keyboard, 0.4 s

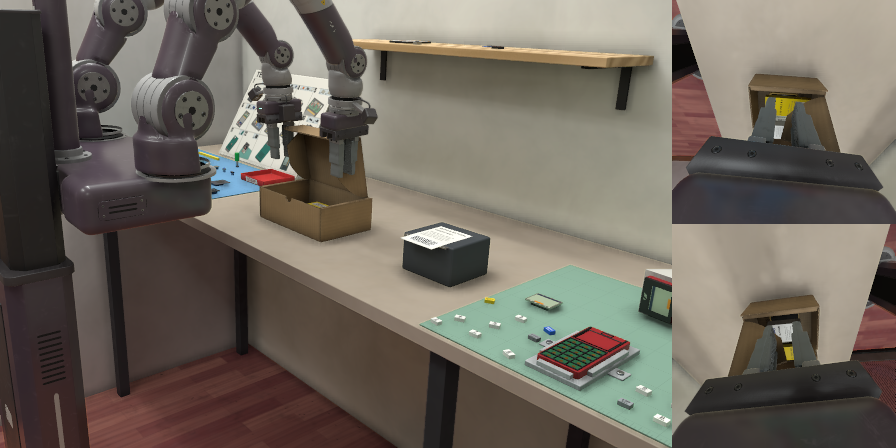R 22 305 1349, 0 100 7, -73 5 -68, 25. L -120 307 1519, 6 100 -2, 82 -4 56, 25. Base. Camera 1306, 1 30 95, 100 -2 0

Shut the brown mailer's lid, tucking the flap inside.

R> a20 f17 s16 i1 l1 x8 L> a20 f18 s16 i1 l2 x8
